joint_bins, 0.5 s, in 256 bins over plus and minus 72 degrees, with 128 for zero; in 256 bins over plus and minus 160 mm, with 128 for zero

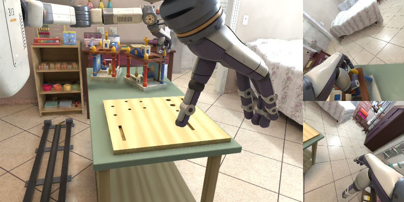R joints 5 110 -2 116 -89 51 -149, 484 -419 287, 0 0 -100, 100 0 0, 96, tips 15 -12 123, 21 106 124, 4 106 125, -13 107 122, -28 104 102. L joints 82 55 -76 63 58 -64 43, 704 510 193, 3 0 -100, -86 -50 -3, 9, tips 18 -30 107, 18 -62 108, 6 -44 65, -10 -42 58, -22 -41 53. Torso joints 672. Base. Camera 294 -704 439, 26 89 -38, 96 -26 5

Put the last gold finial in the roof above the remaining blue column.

128 128 128 128 128 128 128 255 128 128 128 128 128 128 128 128 128 128 128 128 128 128 128 128 128 125 128 129 131 129 0 128 128 128 128 128 128 128 128 128 128 128 128 128 128 128 129 128 128 128
